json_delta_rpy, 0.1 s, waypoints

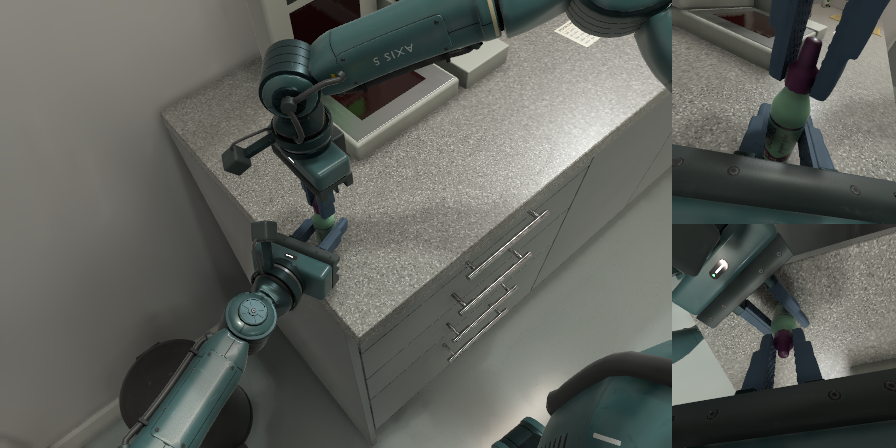R 526 -15 101, -1 -1 -100, 100 -3 0, 19. L 531 -25 37, 40 -88 -27, -91 -42 0, 29. Camera 158 174 628, 50 -28 -82, -62 -78 -11

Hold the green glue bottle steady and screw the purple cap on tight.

{"right": {"position": {"x": 0.8, "y": 0.9, "z": 0.0}, "rotation": {"roll": 0.0, "pitch": 0.1, "yaw": -10.9}, "grip": 0.00}, "left": {"position": {"x": -0.8, "y": -0.5, "z": -0.2}, "rotation": {"roll": 0.4, "pitch": 0.0, "yaw": 0.2}, "grip": 0.00}}
